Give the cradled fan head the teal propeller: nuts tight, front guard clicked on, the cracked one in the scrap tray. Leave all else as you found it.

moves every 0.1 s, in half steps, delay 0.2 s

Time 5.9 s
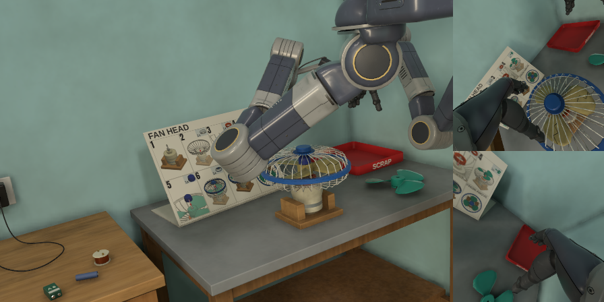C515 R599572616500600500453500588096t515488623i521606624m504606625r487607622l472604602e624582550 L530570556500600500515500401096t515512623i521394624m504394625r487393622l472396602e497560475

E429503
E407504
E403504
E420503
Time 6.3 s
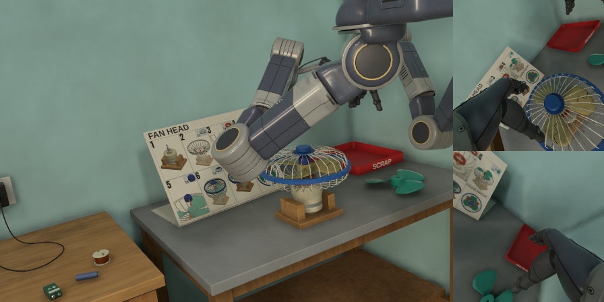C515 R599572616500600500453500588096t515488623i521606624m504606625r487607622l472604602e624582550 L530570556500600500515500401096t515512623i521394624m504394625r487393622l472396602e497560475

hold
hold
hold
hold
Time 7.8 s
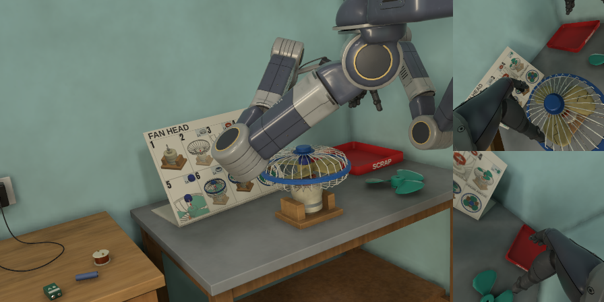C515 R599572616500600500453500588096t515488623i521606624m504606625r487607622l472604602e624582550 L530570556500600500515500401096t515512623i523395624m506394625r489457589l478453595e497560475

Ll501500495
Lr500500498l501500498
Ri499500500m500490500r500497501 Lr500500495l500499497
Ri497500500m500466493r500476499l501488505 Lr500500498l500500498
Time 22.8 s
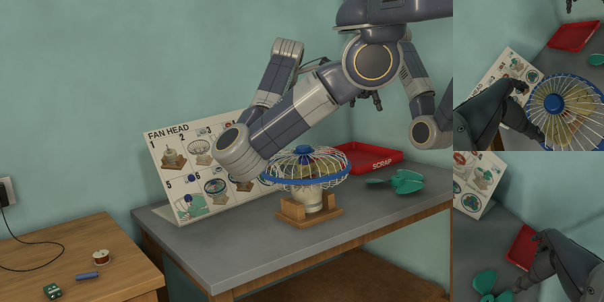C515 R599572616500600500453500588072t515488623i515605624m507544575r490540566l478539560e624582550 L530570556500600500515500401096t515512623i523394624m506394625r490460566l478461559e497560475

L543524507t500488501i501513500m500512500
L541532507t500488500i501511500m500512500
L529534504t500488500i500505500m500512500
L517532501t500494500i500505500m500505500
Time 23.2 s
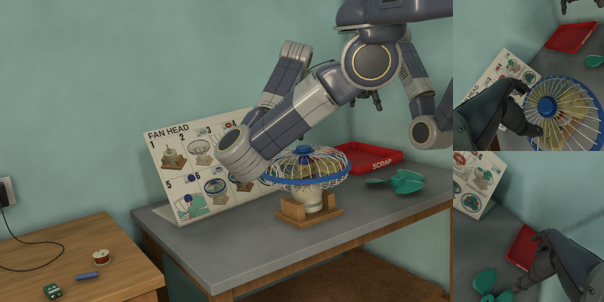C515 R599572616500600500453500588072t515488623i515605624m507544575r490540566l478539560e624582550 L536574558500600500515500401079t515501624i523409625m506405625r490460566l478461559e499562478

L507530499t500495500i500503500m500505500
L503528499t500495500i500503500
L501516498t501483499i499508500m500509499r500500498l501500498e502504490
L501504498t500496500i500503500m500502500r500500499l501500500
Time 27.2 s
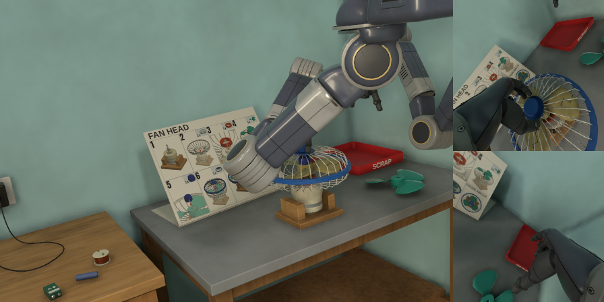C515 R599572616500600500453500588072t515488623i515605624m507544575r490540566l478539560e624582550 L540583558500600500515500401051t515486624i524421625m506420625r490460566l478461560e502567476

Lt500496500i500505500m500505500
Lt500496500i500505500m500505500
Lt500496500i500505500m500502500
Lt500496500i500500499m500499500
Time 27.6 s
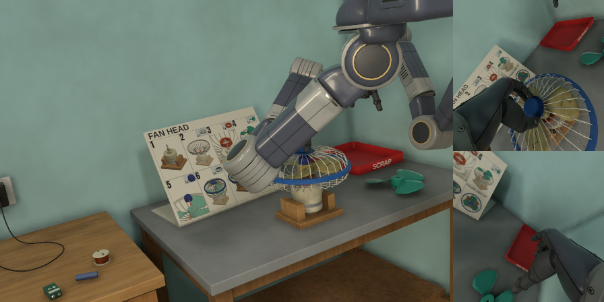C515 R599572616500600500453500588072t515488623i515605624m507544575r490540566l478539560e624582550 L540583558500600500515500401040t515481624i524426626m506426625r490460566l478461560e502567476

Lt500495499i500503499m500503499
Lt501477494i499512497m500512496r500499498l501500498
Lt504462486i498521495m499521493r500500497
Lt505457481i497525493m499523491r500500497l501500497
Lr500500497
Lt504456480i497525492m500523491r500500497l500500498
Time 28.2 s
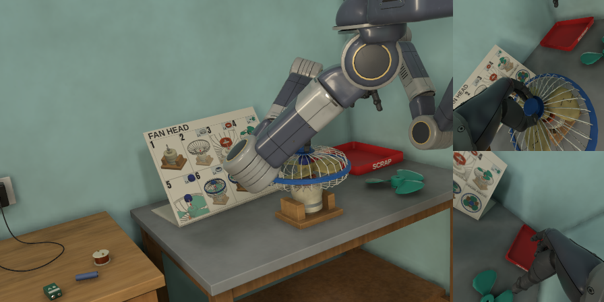C515 R599572616500600500453500588072t515488623i515605624m507544575r490540566l478539560e624582550 L540583559500600500515500401033t516477624i524429625m505429625r490460564l479461558e502567476

Lr500500497l500500498
Lr500500497l500500498
Lr500500497l501499498
hold
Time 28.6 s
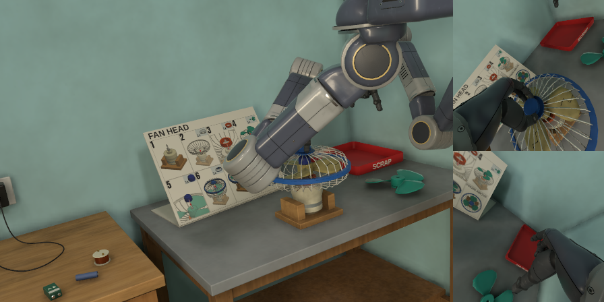C515 R599572616500600500453500588072t515488623i515605624m507544575r490540566l478539560e624582550 L540583558500600500515500401033t516477624i525429625m505429625r490460561l479461555e502567476

Lr500499498l500499498
Rt500506502i500488502 Lt504458481i495524492m501522491
Rt500512502i500483502 L501496498t504459482i495523492m501521491l500499498
Rt500511501i500485501 L503492499t504460484i496523493m500521492r499499499l500499499
Rt500511500i500489500 L503490499t503461484i497523493
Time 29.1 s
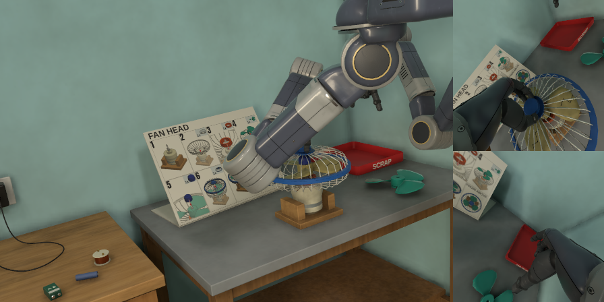C515 R599572616500600500453500588065t515491624i515598625m507544575r490540566l478539560e624582550 L540583558500600500515500401033t516477624i525429625m506429625r490459557l479459552e502567476

Rt500509500i500489500 L503486499i497522493m499520492r500499499
Rt500510500i500491500 L503482499t503461484m500520492r500499499
R497498492t500510500i500496500 L501472498
R485502480500502500500t500509500i500498500 L503460499
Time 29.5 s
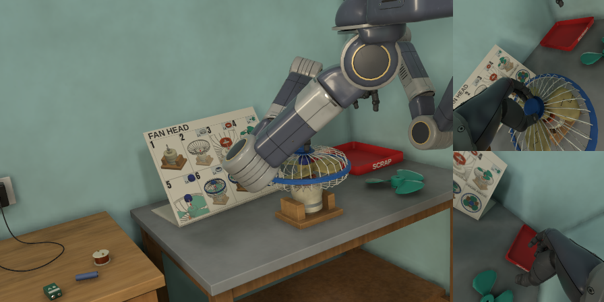C515 R599572616500600500453500588042t515505625i515581626m507544575r490540566l478539560e624582550 L540582559500600500515500401033t515477624i524429625m505429625r490458557l478458551e502566477

R467504466500504500500t500503500i501491499m500500499r500500499l500500499 L494444493
R450504450500506500500t500498500i500499500r500500499 L474438485t503462485m500520492r500499499
R438504436500508500500t500503499i500497499 L453450473e478474475
R432506430500510500500t500503499i500504500r500500501 L432474460e485492439
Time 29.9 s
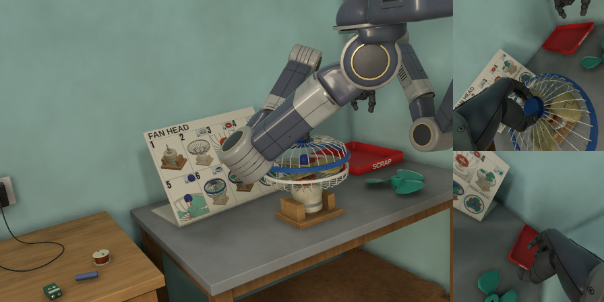C515 R595573612500600500454500589031t515514625i515576625m507544575r490540566l478539560e624583547 L540574558500600500515500401033t515477624i524429625m505429625r490458556l478458551e500563481

R430506429500510500500 L416490451
R432506430500508500500 L412498451
R433508432500508500500 L413498454
R432508434500508500500 L416498453
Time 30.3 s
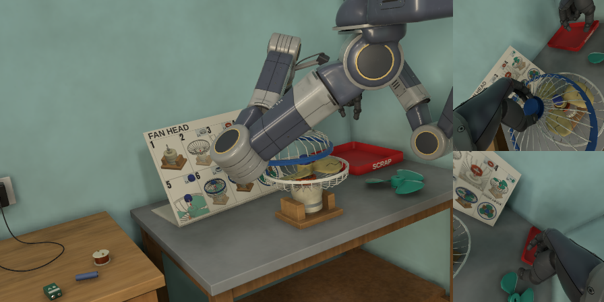C515 R581574598500600501460500592029t515516624i515576625m507544574r490540566l478539559e621585540 L525567550500600500515500401033t515477624i524429625m505429625r490457556l478458551e497561469

R433506432499508502500 L416498453e512502437
R432506430497510501500 L416498453
R432506430498510499500 L414498452
R433506432500508500500 L414498452
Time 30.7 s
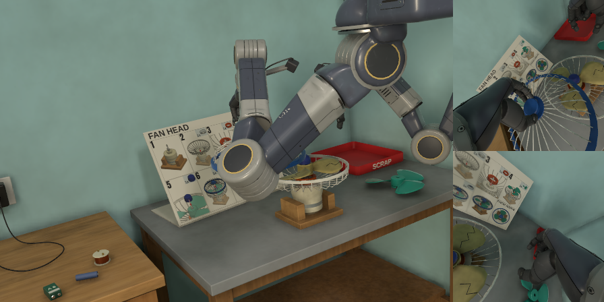C515 R565576583500600501466499594029t515516624i515577625m507544574r490540566l478539559e617585534 L506567540500600500514500401033t515477624i524429625m505429625r490457556l478458551e500563453

R435508433500508500500 L418498454497500501500
R438506436499508502500 L423498456e501486472
R447504447499506502500 L433498463e499486478
R465502461500504500500 L453496473e499492487
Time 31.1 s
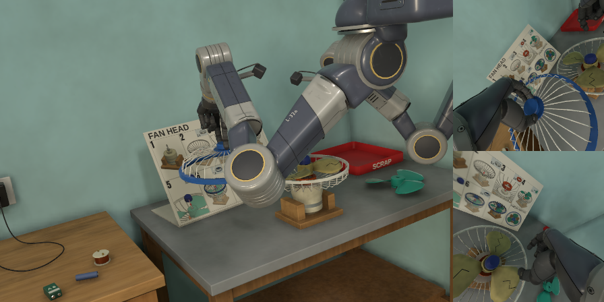C515 R548578566501600500474500597029t515516624i515577625m507544574r490540566l478539559e608581527 L484567529500600500514500401033t515477624i524429625m505429625r490457556l478458551e503562444

R480500476 L473496482t505462485e499496493
R493500491499502502500 L491496492e499498497
hold
hold
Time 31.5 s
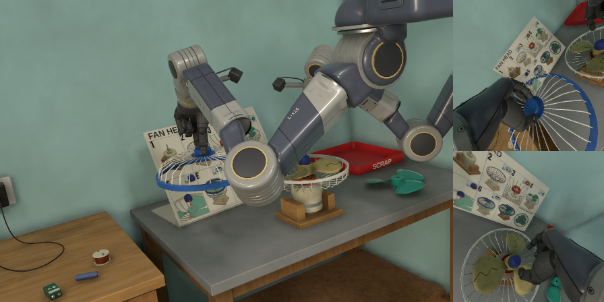C515 R540579558501600500477500597029t515516624i516577625m507544574r490540566l478539559e605578525 L474567523500600500514500401033t515477624i524429625m505429625r490457556l478458551e502561442

hold
hold
R503516499
R504532500
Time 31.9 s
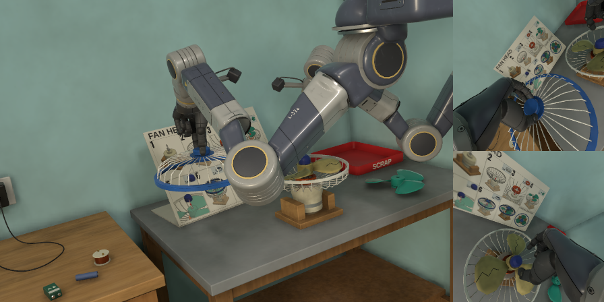C515 R540579559500600500477500597029t515516624i516577625m507544574r490540566l478539559e605578525 L474567523500600500514500401033t515477624i524429625m505429625r490457556l478458551e502561442

R506542501
R508544501
R506538501500498500500
R504530500
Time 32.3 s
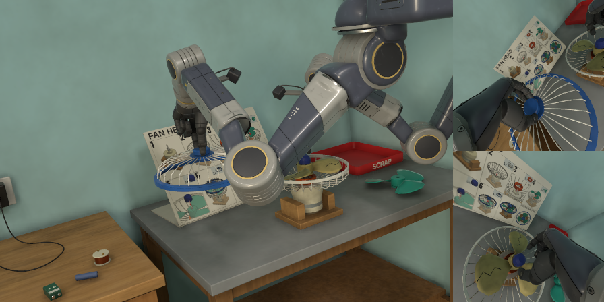C515 R540585559500600500477500597029t515516624i516577625m507544574r490540566l478539559e608581524 L474567523500600499515500401033t515477624i524429625m505429625r490457556l478458551e502561442

R504516500
R504504500
R503500499
hold
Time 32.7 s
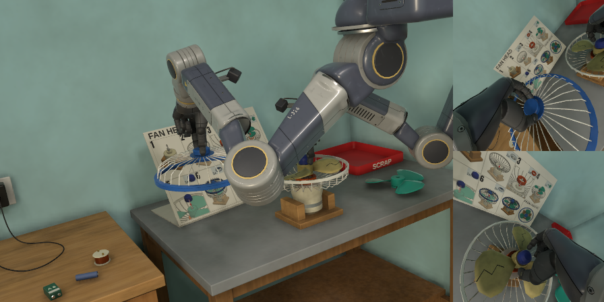C515 R541592559500600500476500597029t515516624i515577625m507544574r490540566l478539559e612584524 L474567523500600499515500401033t515477624i524429625m505429625r490457556l478458551e502561442

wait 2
Rt500505500i500496500
hold
Ri500496500
Rt500503500i500496500
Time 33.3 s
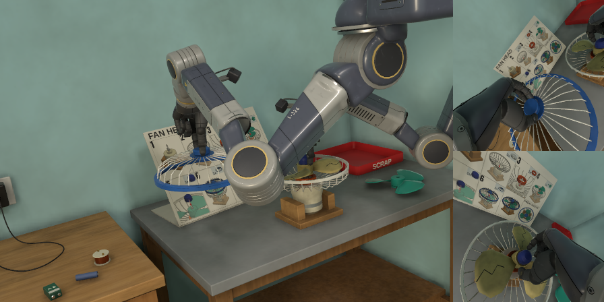C515 R541592559500600500476500597024t515520624i516574625m507544574r490540566l478539559e612584524 L474567523500600499515500401033t515477624i524429625m505429625r490457556l478458551e502561442

Rt499503500i499496500
Rt499503500i499496500
Rt500503500i500496500
Rt500503500i500495500
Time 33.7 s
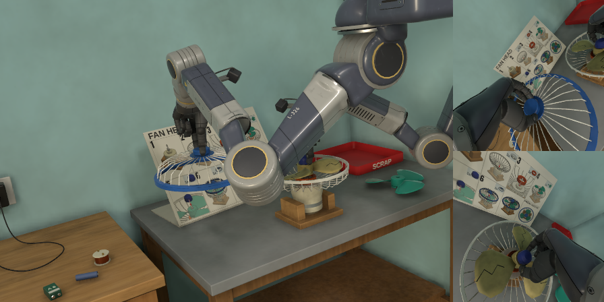C515 R541592559500600500476500597019t515523624i515570625m507544574r490540566l478539559e612584524 L474567523500600499515500401033t515477624i524429625m505429625r490457556l478458551e502561442

Rt500503500i501500500
Rt500504500i500501500
Rt501507499i501490498r500500499
Rt503524492i504473491m500500498r500500497l501501498
R503498499502482501500t504539482i507459480m500500497
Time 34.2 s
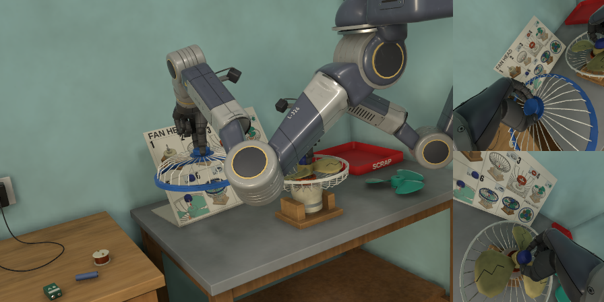C515 R541592559500600500476500597016t515526624i515569626m507544574r490540566l478539559e612584524 L474567523500600499515500401033t515477624i524429625m505429625r490457556l478458551e502561442

R503498499502448501500t505542478i508457476m500500497r500500497l501501497
R503496499500424500500t504543478i508457476m500500497r500500497
R501496498500418500500t501542479m500500497r500500497l500500498
R497496497499416502500t499539480m500500497r500500497l500500498
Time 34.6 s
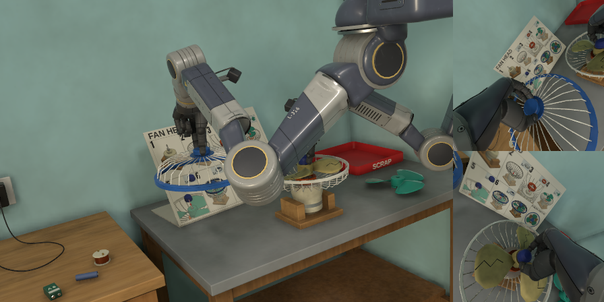C515 R542592559501600500447500584010t520530623i515567625m507544570r490540562l479540556e618587526 L474567523500600500514500401033t515477624i524429625m505429625r490457556l478458551e502561442

R496496494499414502500i509456475m500500497r500500497l500500498
R497496492499414502500
R497496492499414502500t497539480m500500497r500501497l500501498
R501496494499434502500
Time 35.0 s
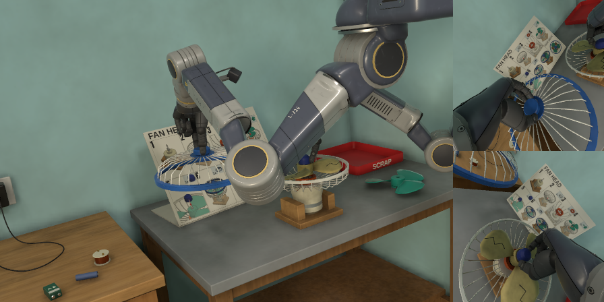C515 R541592560501600501407500537010t516531623i515568625m507544566r490540559l479540554e623588530 L474567523500600499515499401033t515477624i524429625m505429625r490457556l478458551e502561442

R502496494499468502500t505538480m500500497l500501498
Rm500501498r499501499
hold
hold
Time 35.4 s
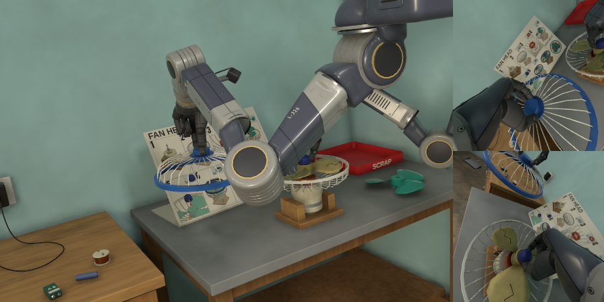C515 R541592560500600501400499508010t511531623i515568625m507545563r490542557l478541551e622588533 L474567523500600499515499401033t515477624i524429625m505429625r490457556l478458551e502561442

R517496492t504521493i504474491
R530496491t500499500i500499500m500499500r501500500
R539496491499498497500i501500500
R543498490499500497500t500493501i501497499 L507494499502500501500
R535500485499504497500t500493501i502491499 L507494499
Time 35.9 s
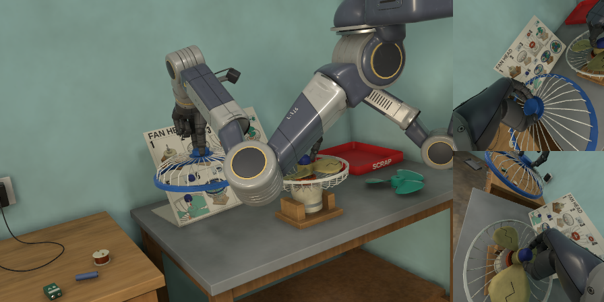C515 R543592559499600501400499508012t511534622i513578626m507544563r490542557l478541551e625589532 L473568523500600499515499401033t515477624i524429625m505429625r490457556l478458551e502561441

R525500476499506497500t501488501i503488500m500500503r499499502l500499501
R523500473498508499500t502482501i503490501m500499506r500497503l501497503
R527500479498508499500t503479501i503494501m500500506r500499506l500498505
R529500493501510498500i501494501m499500506r500500504
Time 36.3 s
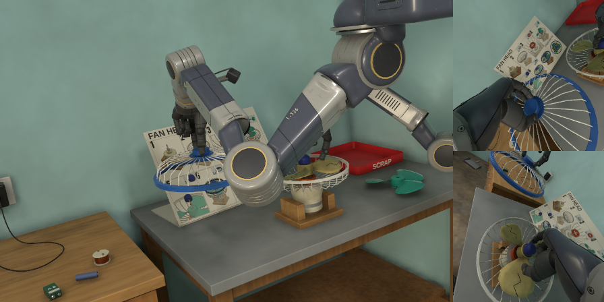C515 R547592555499600500401499511032t512523624i515595625m507544565r490541558l478541552e628591530 L473567523500600500515500401033t515477624i524429625m505429625r490457556l478458551e503561442

R527500503501510498500m499500505r500500503l501500503
R522502509500510500500m500500504r500500502l501500502
R519502517500512500500r500500502
R514500523500512500500r500500502l500500502
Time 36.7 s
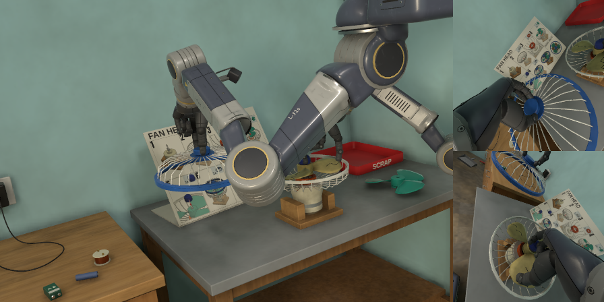C515 R552592553500600500401500516047t514505625i518590626m506543572r491540563l479539557e631592528 L474567523500600500515500401033t515477624i524429625m505429625r490457556l478458551e503561442

R506500527500512500500i497504499m500500501
R498500525500512500500i497507499r499500502
R489500521500512500500i496512499l500500501
R481500514501512498500i495515499
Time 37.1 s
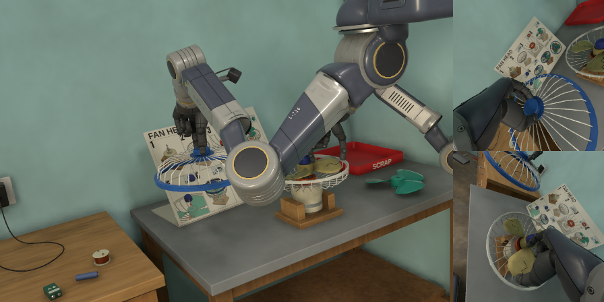C515 R554592556499600500402499522043t514504624i518582626m507543574r491540565l479539559e632592528 L474567523500600500514500401033t515477624i524429625m505429625r490457556l478458551e502561442

R477500503501510498500i496518498
R473500491498508499500i499517497
R477500482500508500500t501500500i501512498
R484498476500508500500i502505499
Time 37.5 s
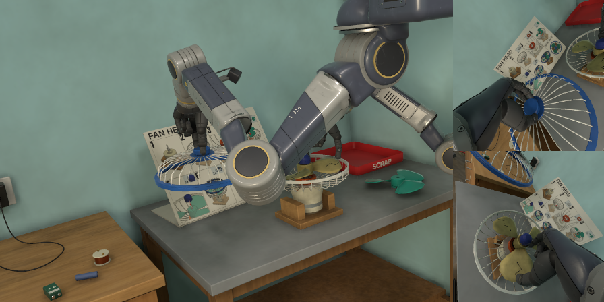C515 R551592560500600501405500530048t514504624i512592625m506543574r490540566l479539560e628591529 L474567524500600500514500401033t515477624i524429625m505429625r490457556l478458551e502561442

R493498475500508500500i502498501
R499498476500508500500i502493502
R506500476500508500500i502492502
R511500479500508500500i502490502
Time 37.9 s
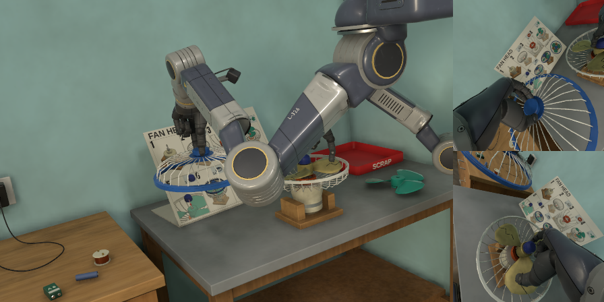C515 R547592555500600500406500535053t515504624i513601624m506543574r490540566l479539560e627591528 L474567523500600500515500401033t515477624i524429625m505429625r490457556l478458551e503561442

R519500482500508500500i501489502
R524500489500508500500i500488501
R527500498500510500500i499487501
R526500511500510500500i498488501
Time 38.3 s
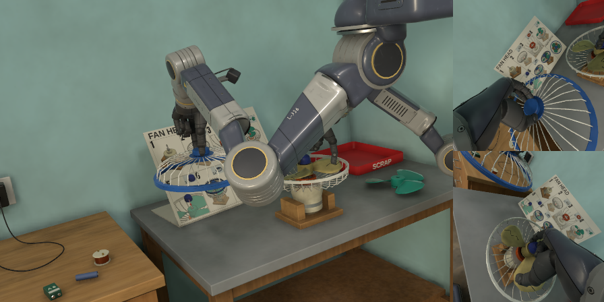C515 R548592550500600500409500541051t515504624i517598625m506543574r490540566l479539560e630592526 L473567523500600500515500401033t515477624i524429625m505429625r490457556l478458551e502561442

R522500520500512500500
R515500526500512500500i497500500
R507502525500510500500i496505499
R497502523501510498500i497509499
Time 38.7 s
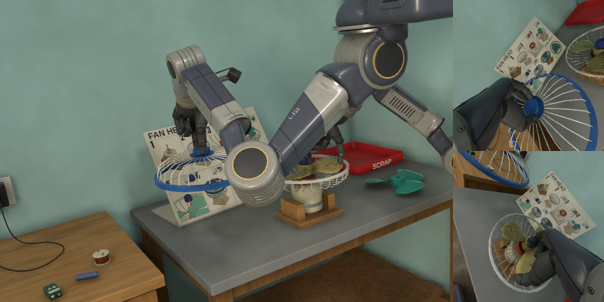C515 R553592551499600500412499547043t515504625i517582626m506543574r490540566l479539560e632593525 L474567523500600500515500401033t515477624i524429625m505429625r490457556l478458551e502561442

R490500519499512497500i497512499
R481500514498510499500i498516499
R474502504500508500500i500518499e480494496
R473500493500506500500i501516498
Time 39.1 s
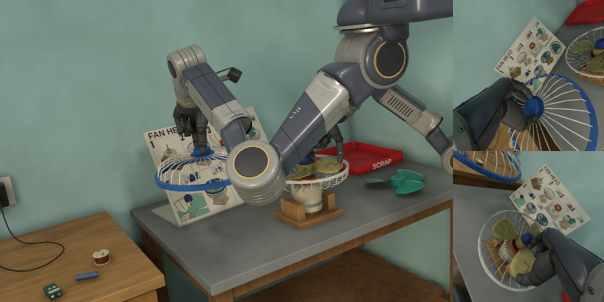C515 R553592555500600500415500553042t515504625i514580626m506543574r490540566l479539560e630592526 L474567523500600500514500401033t515477624i524429625m505429625r490457556l478458551e502561442

R476498481500506500500i503510498
R484498476500508500500
R491498476500508500500i503499501
R499500478500508500500i502497501
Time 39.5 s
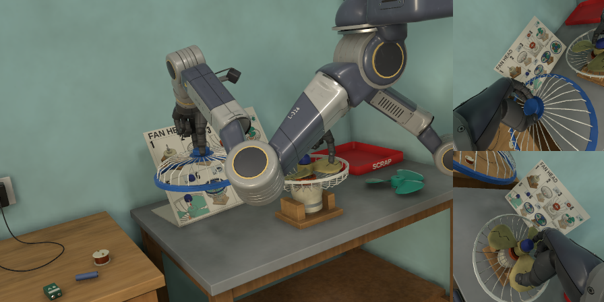C515 R546592554500600500419500559052t515504624i514600623m506543574r490540566l479539560e626591525 L473567523500600500515500401033t515477624i524429625m505429625r490457556l478458551e503561442

R505500478500508500500i501495502
R511500481500508500500i500493501
R516500483500508500500i500491502
R524500491500508500500i499489502
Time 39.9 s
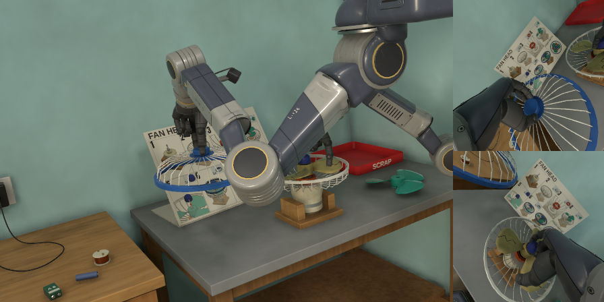C515 R546592549500600500423500564053t515504624i516602624m506543574r490540566l479539560e625591524 L474567523500600500515500401033t515477624i524429625m505429625r490457556l478458551e502561442

R529498497500508500500i498488502
R536500498i496488501
R538500497i495494500
R524500495i497500499
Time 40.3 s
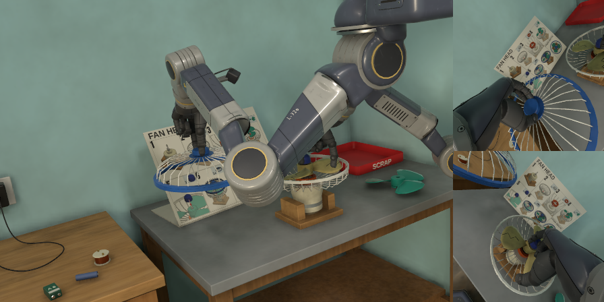C515 R548592547500600500425500566049t515504624i519593626m506543574r490540566l479539560e627591523 L473567523500600500515500401033t515477624i524429625m505429625r490457556l478458551e503561442

R507500494500502500500i500501500
Ri500502500
hold
R503498503
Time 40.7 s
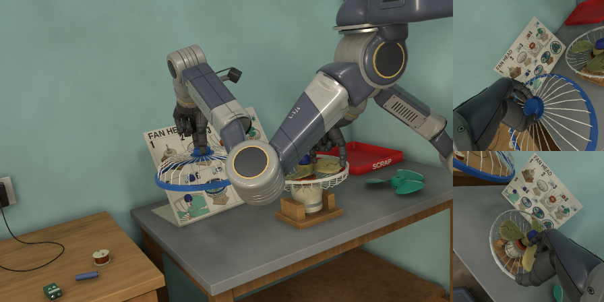C515 R553592546500600500427500568047t515504624i515588626m506543574r490540566l479539560e631593522 L474567523500600500514500401033t515477624i524429625m505429625r490457556l478458551e503561442

R497498516
R491498527
R492498525500502500500
R499500523500508500500
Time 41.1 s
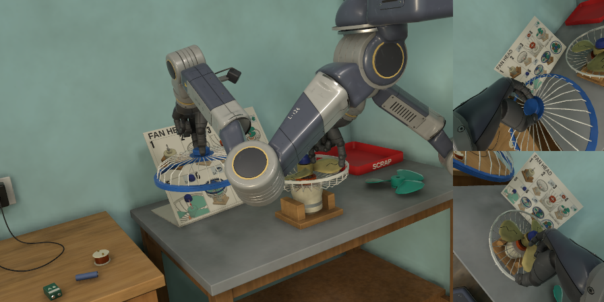C515 R552592548500600500427500568046t515504624i515588626m506543574r490540566l479539560e629592523 L474567523500600500515500401033t515477624i524429625m505429625r490457556l478458551e503561442

R496502524500510500500i500509499
R489502521500510500500i500512498
R479502513500508500500i500515498
R472502503500508500500i501518498
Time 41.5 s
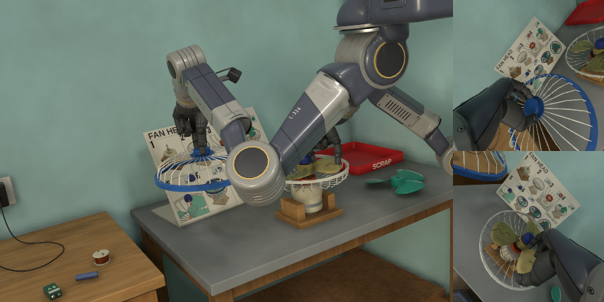C515 R552591553500600500430500572042t515504624i515578626m506543574r490540566l479539560e627591524 L474567523500600500515500401033t515477624i524429625m505429625r490457556l478458551e502561442

R471500492500506500500i503514499
R475498483500506500500
R482498477500506500500i503500501
R489498476499506502500i502496501 Li496523493m501520492
